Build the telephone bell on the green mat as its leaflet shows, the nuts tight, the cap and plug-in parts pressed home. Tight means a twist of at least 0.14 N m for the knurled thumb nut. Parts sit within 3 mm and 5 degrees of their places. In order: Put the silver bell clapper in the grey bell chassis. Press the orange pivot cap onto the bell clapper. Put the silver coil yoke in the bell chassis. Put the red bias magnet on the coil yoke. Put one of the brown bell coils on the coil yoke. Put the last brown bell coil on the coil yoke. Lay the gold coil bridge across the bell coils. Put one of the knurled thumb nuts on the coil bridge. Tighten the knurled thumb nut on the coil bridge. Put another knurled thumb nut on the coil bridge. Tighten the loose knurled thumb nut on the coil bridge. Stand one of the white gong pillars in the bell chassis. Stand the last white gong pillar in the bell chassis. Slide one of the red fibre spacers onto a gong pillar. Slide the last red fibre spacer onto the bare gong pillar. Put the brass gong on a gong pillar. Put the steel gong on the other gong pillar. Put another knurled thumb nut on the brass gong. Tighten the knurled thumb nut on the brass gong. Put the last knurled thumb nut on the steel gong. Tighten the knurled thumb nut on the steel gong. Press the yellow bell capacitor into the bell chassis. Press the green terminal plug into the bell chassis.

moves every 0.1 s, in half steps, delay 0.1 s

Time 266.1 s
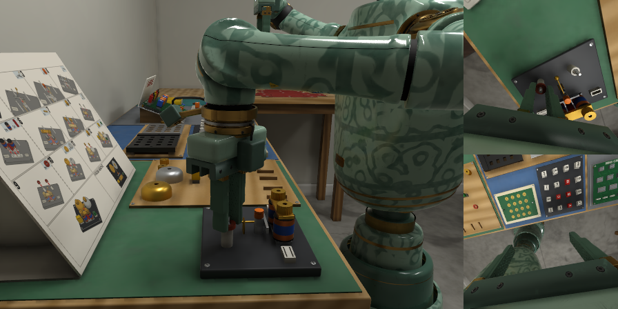C516 R518497533501600500494500600110e538471595 L495559360500600500560500580021e565506341

hold
L500500500500500500510
L500500500500500500508
hold
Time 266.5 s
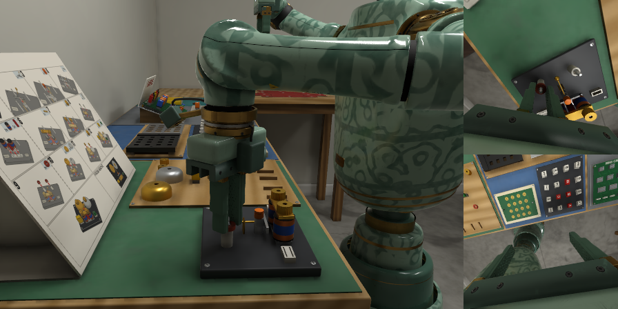C516 R518497533501600500494500600110e538471595 L495560360500600500560500580031e565506341

hold
L502490502
L502474502
L500462512
